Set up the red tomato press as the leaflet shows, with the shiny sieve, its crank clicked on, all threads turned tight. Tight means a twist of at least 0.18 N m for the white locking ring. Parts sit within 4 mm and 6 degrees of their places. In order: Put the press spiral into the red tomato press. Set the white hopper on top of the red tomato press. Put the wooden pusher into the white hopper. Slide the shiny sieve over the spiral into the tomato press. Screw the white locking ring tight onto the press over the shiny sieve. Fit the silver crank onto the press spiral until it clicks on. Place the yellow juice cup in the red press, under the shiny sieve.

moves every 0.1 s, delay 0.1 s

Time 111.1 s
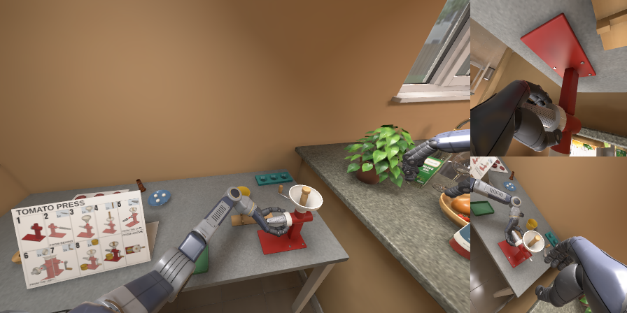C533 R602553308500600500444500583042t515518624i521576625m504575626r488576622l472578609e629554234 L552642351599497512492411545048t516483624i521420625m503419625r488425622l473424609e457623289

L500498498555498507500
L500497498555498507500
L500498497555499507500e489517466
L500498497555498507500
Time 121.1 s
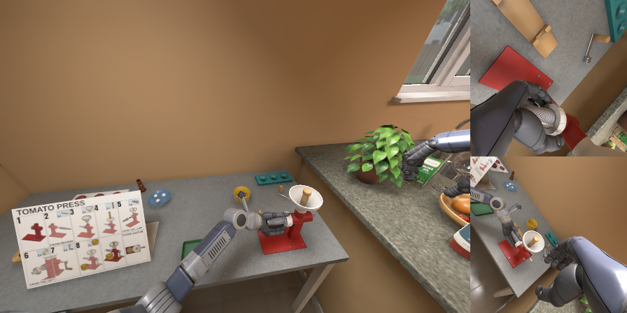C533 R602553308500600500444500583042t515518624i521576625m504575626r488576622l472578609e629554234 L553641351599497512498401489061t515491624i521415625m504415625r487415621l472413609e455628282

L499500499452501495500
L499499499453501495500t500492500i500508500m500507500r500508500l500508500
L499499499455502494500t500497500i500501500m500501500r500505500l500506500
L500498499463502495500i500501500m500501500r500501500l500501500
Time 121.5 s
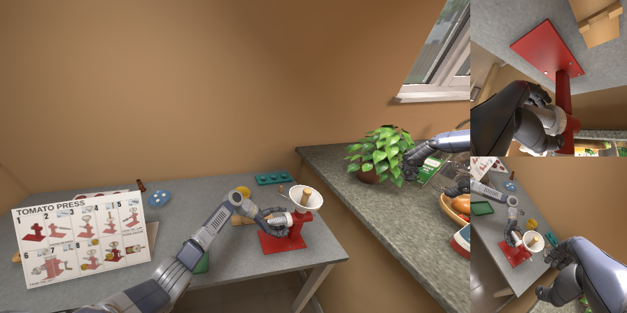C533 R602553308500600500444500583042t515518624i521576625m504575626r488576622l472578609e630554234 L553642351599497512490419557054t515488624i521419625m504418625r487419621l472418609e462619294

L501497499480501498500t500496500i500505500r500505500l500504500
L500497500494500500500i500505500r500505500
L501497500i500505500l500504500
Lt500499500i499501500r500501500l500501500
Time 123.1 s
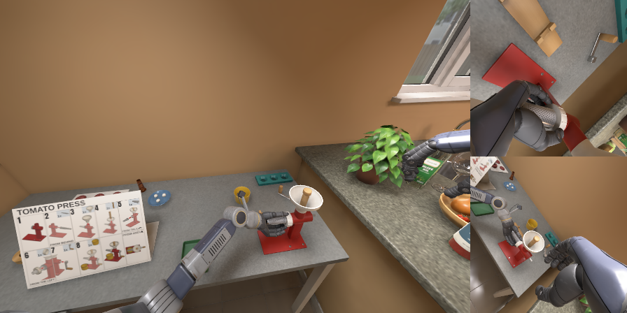C532 R602553308500600500444500583042t515518624i521576625m504575626r488576622l472578609e630554234 L553641351599497512501406466046t521482624i521422625m503420625r487427621l472424609e453632275

Lt491482496
hold
Lt489482496m502505499
Lt493489498i500508499m501503500
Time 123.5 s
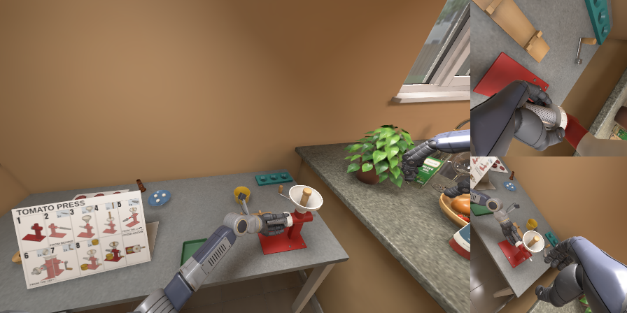C533 R602553308500600500444500583042t515518624i521576625m504575626r488576622l472578609e630554234 L553641351599497512502409458046t521482624i520421625m503420625r487427621l472424609e453633274

L500498498501500500500t499498500i500501500m500501500
Lt500501500i500499500m500499500r500499500l500499500
Lt500503500i500498500m500498500r500497500l500497500
L500498499t499504500i500497500m500497500r500495500l500495500
Lt498508500i500494500m500494500r500491500l500491500
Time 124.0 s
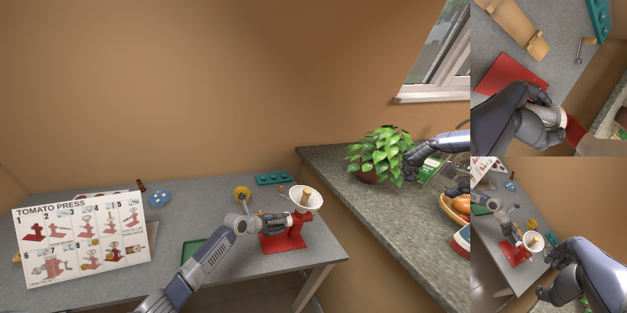C532 R602553308500600500444500583042t515518624i521576625m504575626r488576622l472578609e630554234 L553641351599497512502409458052t522485624i520418625m503418625r487424621l472421609e453633274

Lt496511500i500491500m501490500r500486500l501489500
Lt495509500i500494500m501494500
Lt496505500m501498500
L498499498t497502500l500498499e497499503
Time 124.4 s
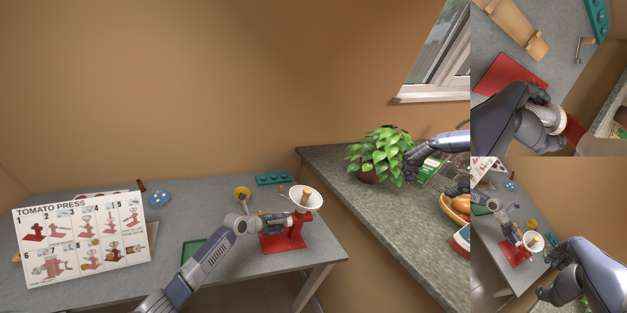C532 R602553308500600500444500583042t515518624i521576625m504575626r488576622l472578609e630554234 L553641351599496512502410457070t518495624i520410625m504410625r487411621l473411609e453633274

L483499496i501500500
L464499494
L450500492500501501500t499500500l500501500
L446499493502503502500l500501501
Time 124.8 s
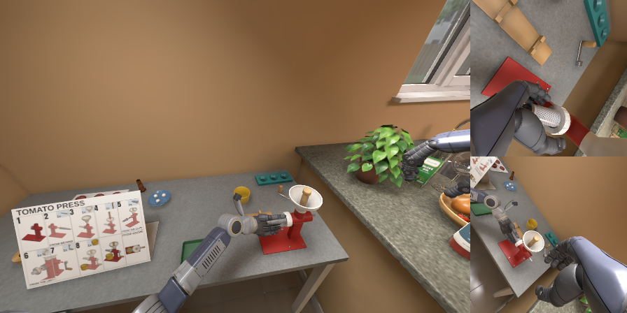C532 R602553308500600500444500583042t515518624i521576625m504575626r488576622l472578609e629554234 L543641350599497512502410457071t516496624i521410625m504410625r487410621l473409608e447635267

L456499497506506505500
L469498503510510508500
L478498506512513510500l500499500
L482498506512513510500
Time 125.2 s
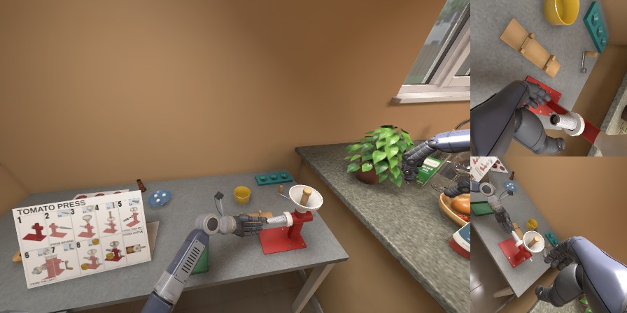C532 R602553309500600500444500583042t515518624i521576625m504575626r488576622l472578609e630554235 L527640349600505501505415447071t515496624i521410625m504410625r487410621l473410609e445636266

L483498505511512510500
L483498505511512510500
L483497505512512510500
L483497505512512510500
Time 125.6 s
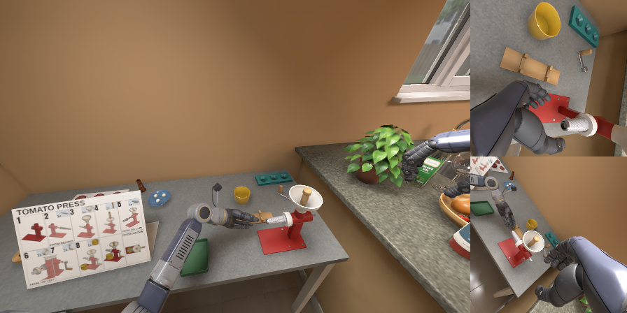C532 R602553308500600500444500583042t515518624i521576625m504575626r488576622l472578609e630554234 L519641351596522485506426433071t515496624i521410625m504410625r487410621l473410609e441633271

L483498505511513510500
L483498505511513510500e489491515
L484497505512512510500e489491514
L484497505512512510500
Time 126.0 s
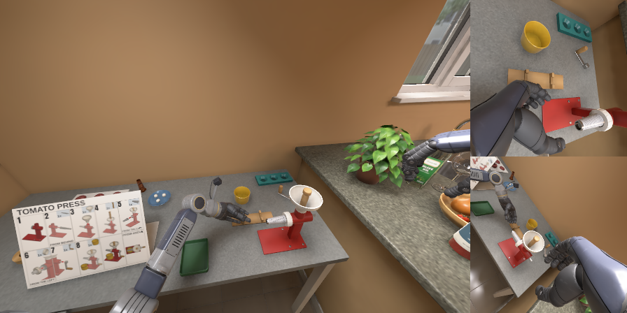C532 R602553308500600500444500583042t515518624i521576625m504575626r488576622l472578609e630554234 L512640353588539472502440420071t515496624i521410625m504410625r487410621l473410609e437630277

L485497504512512510500
L487497505512512510500
L489498505511512510500
L490498506511512510500
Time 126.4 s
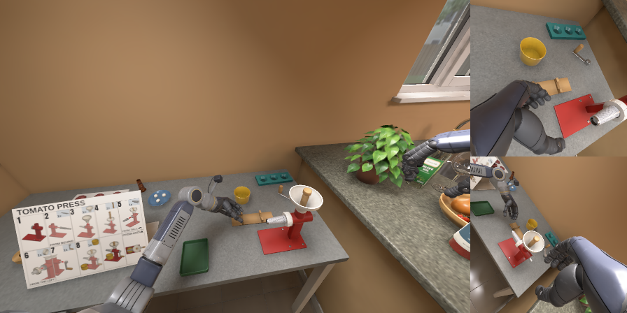C532 R602553308500600500444500583042t515518624i521576625m504575626r488576622l472578609e630554234 L506640355574558466494455411071t515496624i521410625m504410625r487410621l473410609e435626282

L491498506512512510500
L493497506512512509500
L495497507511512509500
L497498508511512510500
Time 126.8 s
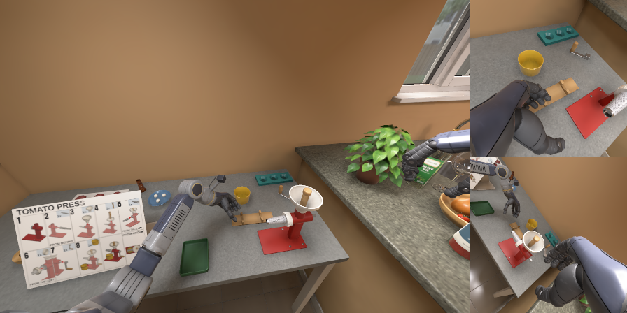C532 R602553308500600500444500583042t515518624i521576625m504575626r488576622l472578609e630554234 L502640359559573465483469406071t515496624i521410625m504410625r487410621l473410609e433623287

L499498508512512510500
L500498508512512510500
L502498508512512510500
L503498509512512510500
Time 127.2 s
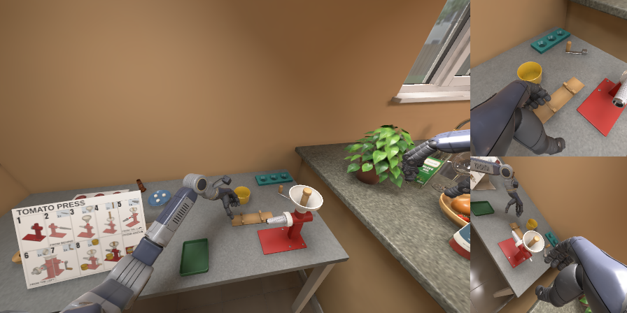C532 R602553308500600500444500583042t515518624i521576625m504575626r488576622l472578609e630554234 L501640363540587470469482407071t515496624i521410625m504410625r487410621l473410609e433618292

L505498509511512509500
L507499509511512509500
L508499510512512510500
L510499510512512510500e504487513
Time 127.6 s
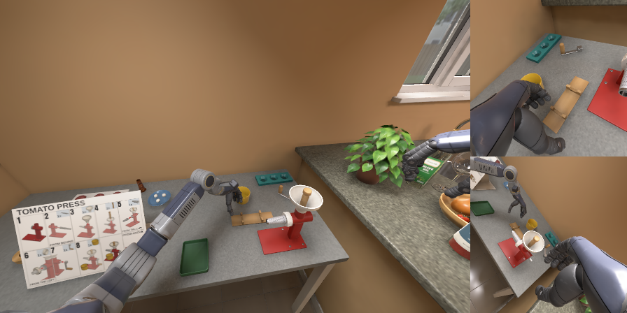C532 R602553308500600500444500583042t515518624i521576625m504575626r488576622l472578609e630554234 L504640368519596482452493412071t515496624i521410625m504410625r487410621l473410609e435614297

L510498511512512510500
L510498511512512509500
L509499509510511508500
L508500506508509507500
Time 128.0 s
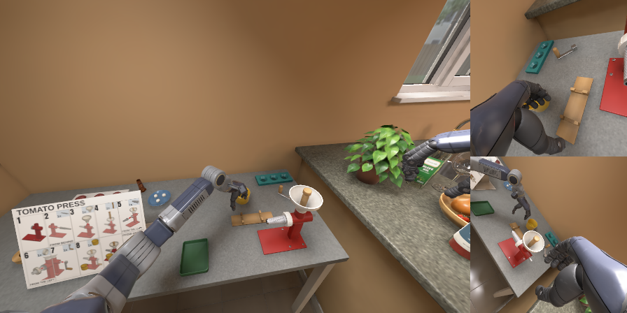C532 R602553308500600500444500583042t515518624i521576625m504575626r488576622l472578609e630554234 L508640374503600496438499422071t515496624i521410625m504410625r487410621l473410609e437609302

L504499504505505504500
hold
hold
hold
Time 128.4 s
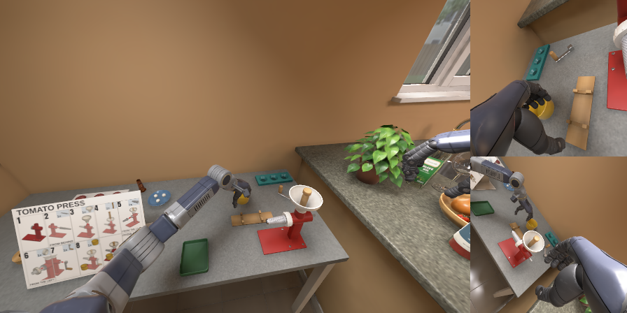C533 R602553308500600500444500583042t515518624i521576625m504575626r488576622l472578609e629554234 L509640375499600500434500425071t515496624i521410625m504410625r487410621l473410609e438608303

hold
hold
L499500498
hold
L499500498
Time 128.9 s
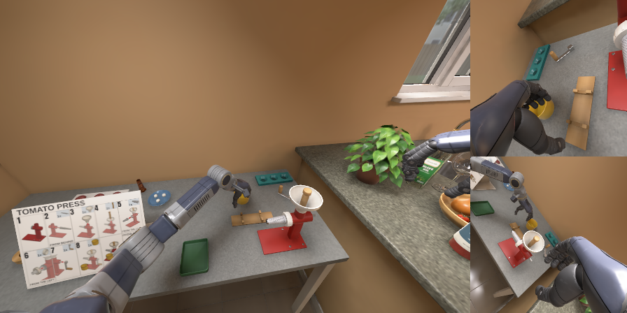C533 R602553308500600500444500583042t515518624i521576625m504575626r488576622l472578609e630554234 L509640375500600500434500425071t515496624i521410625m504410625r487410621l473410609e438608303

hold
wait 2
B505496500
B514489500
B524481499
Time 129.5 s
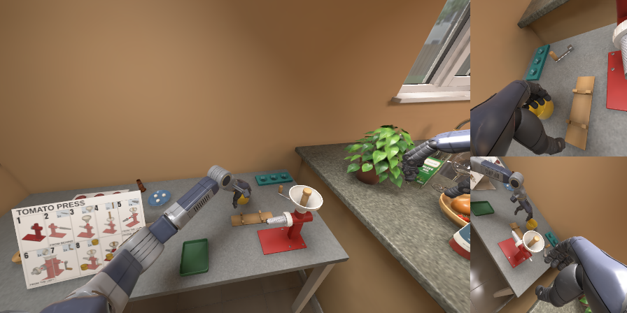C532 R602552309500600500444500583042t515518624i521576625m504575626r488576622l472578609e631555236 L510640376500600501434500425071t515496624i521410625m504410625r487410621l473410609e440608304

B534474499
B541468499
B546465499
B549463499
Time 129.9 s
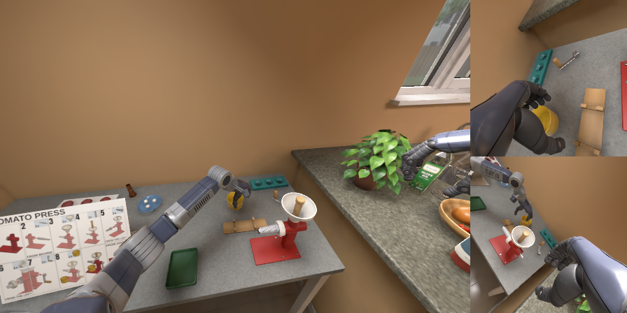C532 R602553309500600500444500583042t515518624i521576625m504575626r488576622l472578609e632554237 L510640375500600500434500425071t515496624i521410625m504410625r487410621l473410609e441608306

B549463499
B546465499
B541468499
B534473499
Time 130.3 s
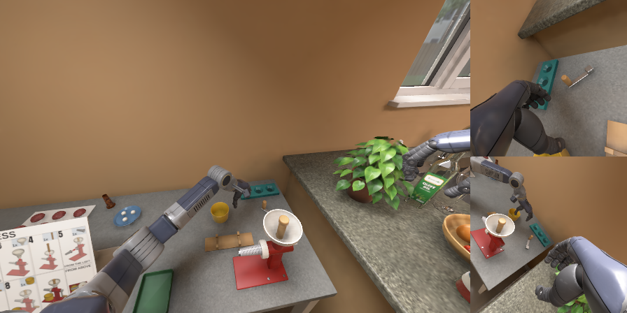C533 R602553308500600500444500583042t515518624i521576625m504575626r488576622l472578609e629554233 L509640374499600500434500425071t515496624i521410625m504410625r487410621l473410609e437608302

B525480499
B515489499
hold
hold
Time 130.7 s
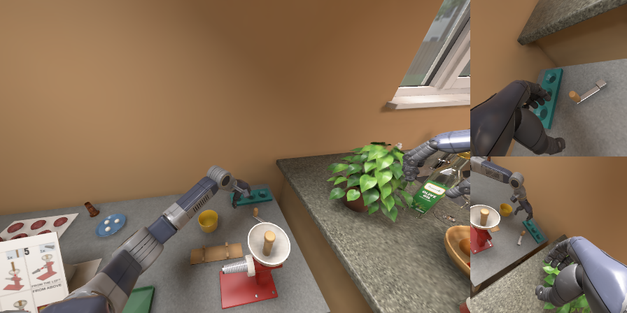C533 R601553307499600499444500583042t515518624i521576625m504575626r488576622l472578609e628554232 L508640374499600500434499425071t515496624i521410625m504410625r487410621l473410609e435609301

hold
hold
hold
hold
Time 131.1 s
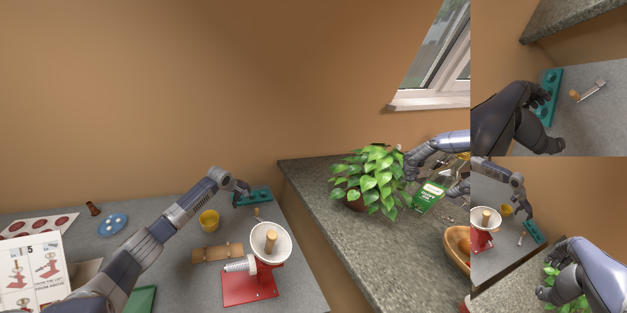C532 R602553308500600500444500583042t515518624i521576625m504575626r488576622l472578609e630554235 L510640375500600500434500425071t515496624i521410625m504410625r487410621l473410609e439608303

hold
hold
hold
hold
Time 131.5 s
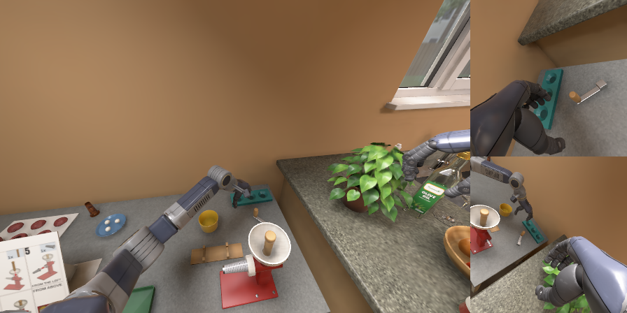C533 R602553308500600500444500583042t515518624i521576625m504575626r488576622l472578609e629554234 L509640375500600500434500425071t515496624i521410625m504410625r487410621l473410609e438608302

L514509503500494500500t500493500i500506500m500506500r500506500l500505500
L530519507500489500500t500487500i500512500m500512500r500512500l500511500
L539524509501486500500t500488500i500512500m500512500r500512500
L539525509501485499500t500495500i500502500m500501500r500505500l499503499
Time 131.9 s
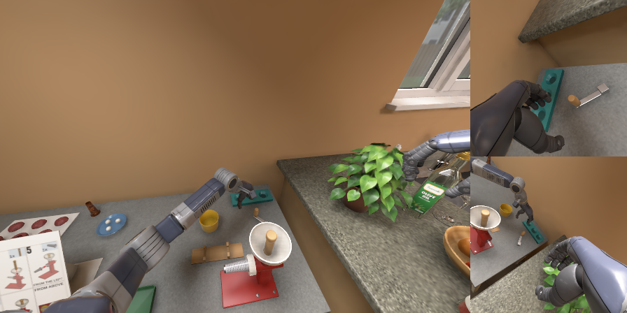C533 R602553308500600500444500583042t515518624i521576625m504575626r488576622l472578609e630554234 L520647378499600500445499416050t515485624i521421625m504421625r487421621l473421610e447608304

L530525506501488499500i500502500m500502500r500502500l499497499
L518523504501492500500t500498500i500503500r500501500l500501500
L507514501t500490499i499508499m500505500l500502500
L501504500501499499500t500498500i500501500m500501500
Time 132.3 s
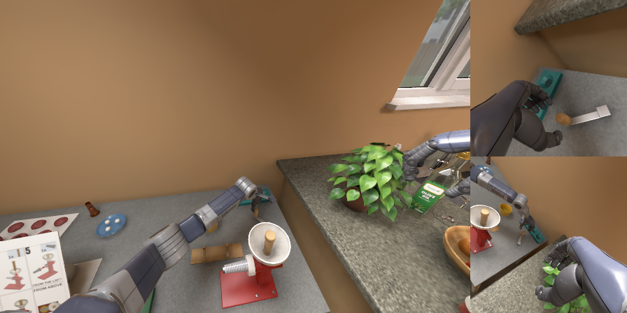C532 R602553308500600500444500583042t515518624i521576625m504575626r488576622l472578609e629554234 L529656380499600500456500410046t515483624i521423625m504422625r487423621l472420609e457607305

Lt500501500i500499500m500501500
hold
hold
hold
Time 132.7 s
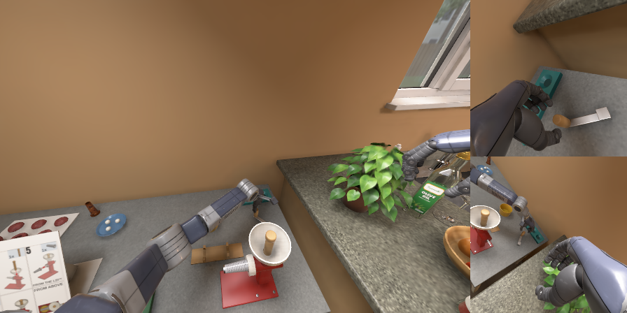C533 R602553308500600500444500583042t515518624i521576625m504575626r488576622l472578609e629554234 L529657380500600500456501410043t515482624i521424625m504424625r487423621l472421609e457607304

L500511499
L500522500
L500525500
L500520499
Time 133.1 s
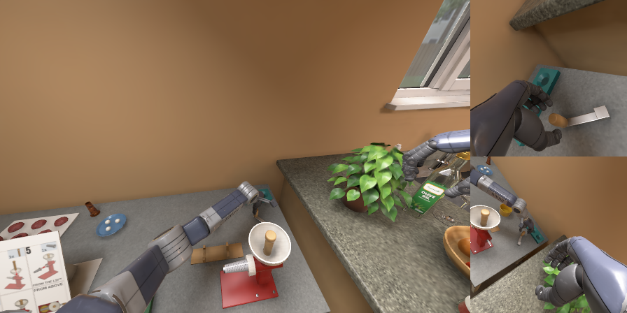C532 R602553308500600500444500583042t515518624i521576625m504575626r488576622l472578609e629554234 L530663380500600500456500410043t515482624i521424625m504424625r487423621l472421609e460608303

L499512499
hold
hold
Lt500496500i500504500m500504500r500504500l500504500
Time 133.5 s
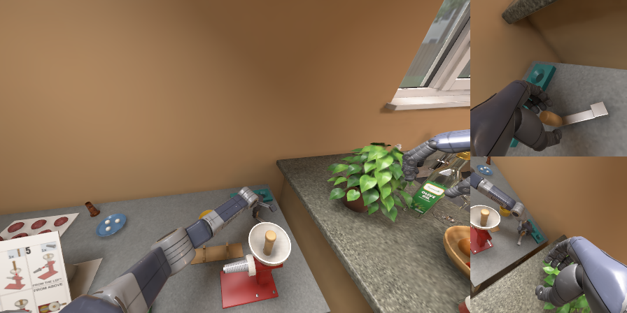C532 R602553308500600500444500583042t515518624i521576625m504575626r488576622l472578609e629554234 L530667380500600501456501410043t515482624i521424625m504424625r487423621l472421609e460609303

Lt500488500i500512500m500512500r500512500l500511500
Li500512500r500512500l500512500
Lt500490500i500512500m500512500r500512500l500512500
Lt500491500i500505500m500505500r500505500l500506500
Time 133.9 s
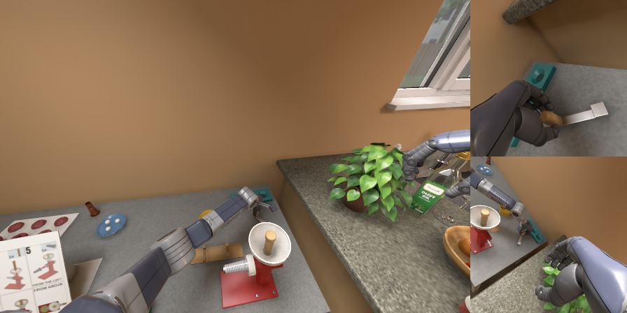C533 R602553308500600500444500583042t515518624i521576625m504575626r488576622l472578609e629554234 L530667380500600501456501410020t515471624i521437625m504436625r487436622l472434609e460609303

Lt500500501i500505500m500505500r500505500l500506500
Lt500496498i500503499m500501499r500505500l500504500
Lt501486495i499508497m500503498
Lt503476490i499511495m500505497
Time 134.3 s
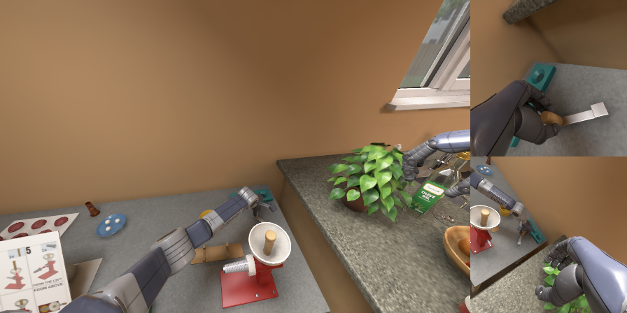C533 R602553308500600500444500583042t515518624i521576625m504575626r488576622l472578609e629554234 L530668380500600501456501410016t515469624i521439625m504437625r487442622l472440609e460609303

Lt503476491i499512495m500506497
Lt502484495i500510497m501506498r500501500l501502500
Lt501487496m501507498
L498498498i499511497
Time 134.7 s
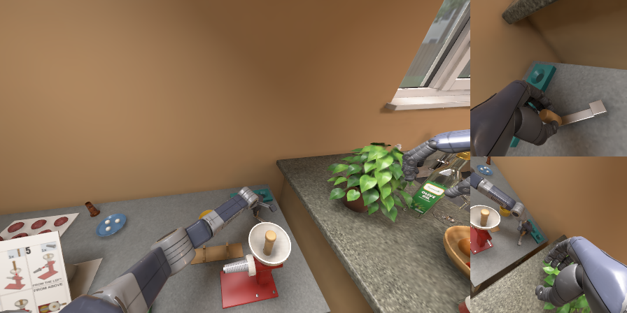C533 R602553308500600500444500583042t515518624i521576625m504575626r488576622l472578609e629554234 L530667380500600501456501410015t516468624i522438625m504437625r487443622l473442609e460609303

L499491498
L499483499e497494505
L499478500
L498479499t501484495
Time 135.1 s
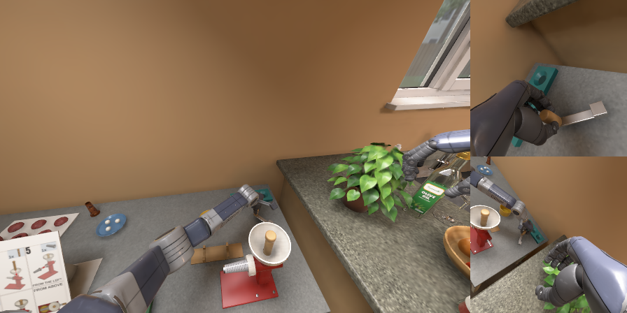C533 R602553308500600500444500583042t515518624i521576625m504575626r488576622l472578609e629554234 L530662380500600501456501410015t516468624i521439626m504437625r487444622l473442609e459608304

L499487499t501481494i500512496m501507497
L499495499t501479492i499514495m501508497
Lt501478492
hold
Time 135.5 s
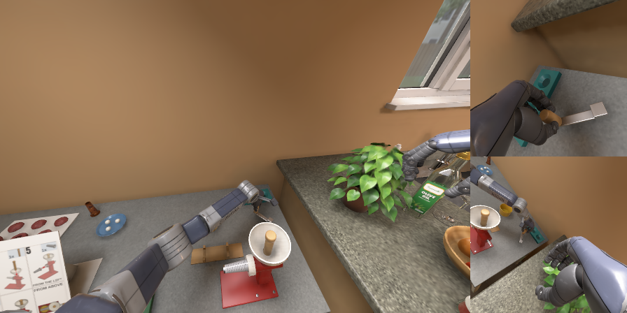C533 R602553308500600500444500583042t515518624i521576625m504575626r488576622l472578609e629554234 L530659380500600501456501410015t515468624i521439625m504437625r487444622l473442609e458607304

R496499499501499500500t500498500i500502500m500502500r500502500l500502500 L497497498500501500500t502478492m500509496
R481499500503495499500 L488485492498503499500
R463500502506490498500 L478471487496506497500
R451500503508486497500e499503516 L470462484496508496500
R447501504509485497500e499503516 L467460483495509495500
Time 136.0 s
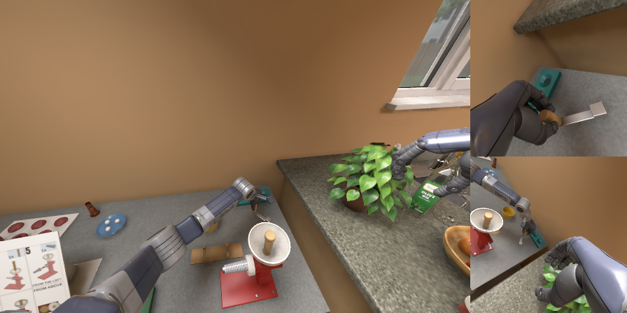C533 R589553310502600507433496574046t515516624i521577625m503577626r488578622l472579609e629556238 L522648376503600497450499414015t515468624i521439625m504438625r487444622l473442609e448609303

R447503504509484497500e498504521 L467459482494509495500
R448505503509484497500e497506525 L469459482494509495500
R449507503509484498500e495505527 L469459482494509496500
R449508504509484498500e494503527 L468458482494509496500
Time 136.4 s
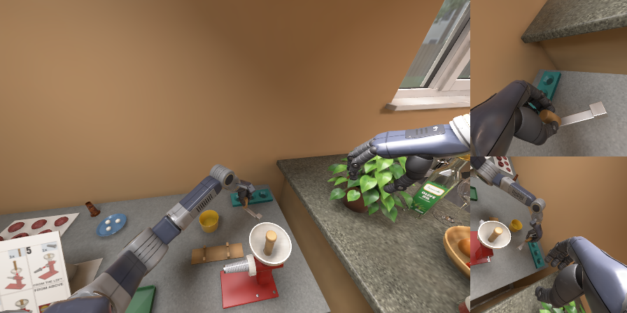C532 R569555312504598520419491558046t515516624i521577625m503577626r488578622l472580609e629557248 L511634369509599489440497420015t515468624i521439625m504438625r487444622l473442609e437609302

R449509504509484497500e493502528 L468458482494509495500
R449511503509484497500e491503530 L468458482495509495500
R449513503509484498500e490505530 L468459482495509495500
R450514503510484498500e488505530 L468459482494510496500
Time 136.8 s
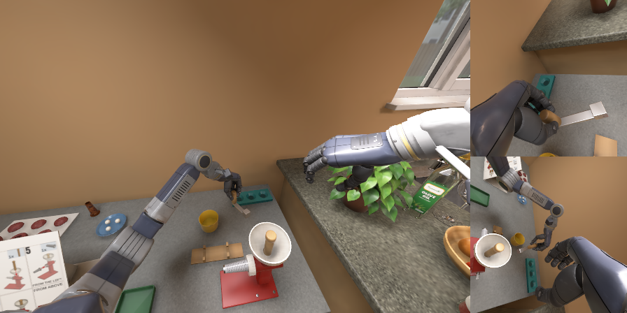C533 R547559315501594533407489535046t515516624i521577625m503577626r488578622l472580609e625558260 L498616361514597481430496429015t515468624i521439625m504438625r487444622l473442609e429605302

R452516503510485498500e485504531 L469459482494510496500e484482505
R453517503509485497500e483504532 L470459482494509496500e485481505
R453519503509484497500e481505532 L473463484495508496500e488483504
R453520504509484498500e479507531 L477469486495507496500e491485504
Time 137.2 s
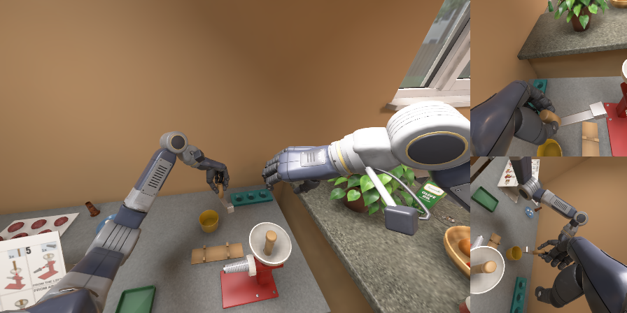C533 R526566317496589545401490511046t515516624i521577625m504577626r488578622l472580609e617559274 L485599354516594472421495439015t515468624i521439625m504438625r487444622l473442609e423598304

R454522504509484498500e477508530 L485481491
R455524504510484497500e476510529 L495493496
R456525504510484498500e474511527
R457524504509485498500
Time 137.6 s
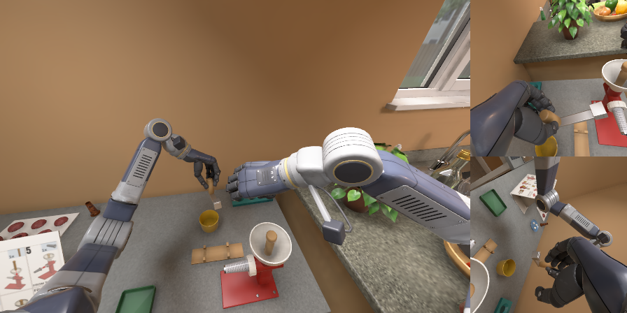C533 R506576320487582555401495485046t515516624i521577625m504577626r488578622l472580609e607562287 L480593351517593468418496443015t515468624i521439625m504438625r487444622l473442609e421595304

R463522503508487498500 Lt501478492i500514495
R471518502506490498500
R485510501503494499500
hold
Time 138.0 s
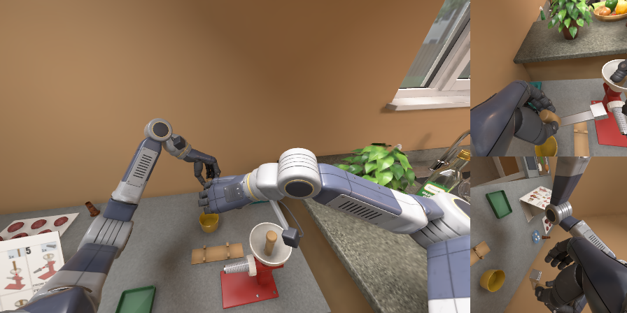C533 R491585322480577560405500468046t515516624i521577625m504577626r488578622l472580609e598566294 L481593351517593467418496443015t515468624i522439625m504438625r487444622l473442609e421595304

hold
hold
hold
hold
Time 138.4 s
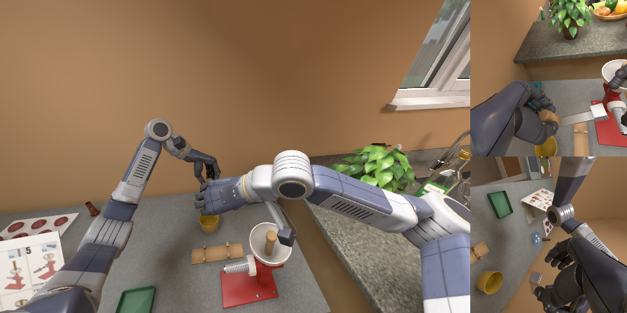C533 R491585322479577560406500467046t515516624i521577625m504577626r488578622l472580609e598566294 L480593351517593467418496443014t515468624i522440625m504438625r487444622l473442609e421596304

hold
R501500499 L501499499
hold
R501499499
R501499499
